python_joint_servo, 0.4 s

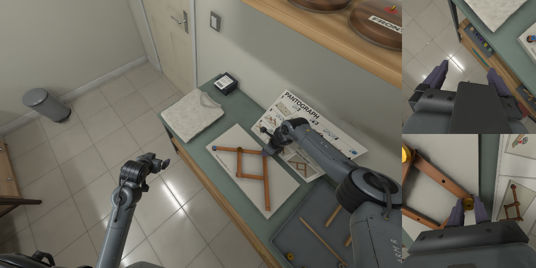R joints 69 26 -101 51 -62 -2 -121, 569 -275 52, 0 0 -100, 84 -54 0, 26. L joints -27 -1 4 132 -5 -77 2, 369 261 158, 47 2 -88, 1 -100 -2, 94. Torso joints 569. Base. Camera 220 14 860, 42 10 -90, 23 -97 0
right.servo_j([1.205, 0.456, -1.769, 0.898, -1.085, -0.038, -2.107])
right.gripper.move(0.026)
left.servo_j([-0.467, -0.024, 0.064, 2.311, -0.089, -1.352, 0.027])
left.gripper.move(0.094)
torso.move(0.569)
base.move(0.000, 0.000, 0.000)

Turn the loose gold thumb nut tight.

right.servo_j([1.118, 0.460, -1.547, 0.855, -1.164, -0.183, -1.376])
right.gripper.move(0.000)
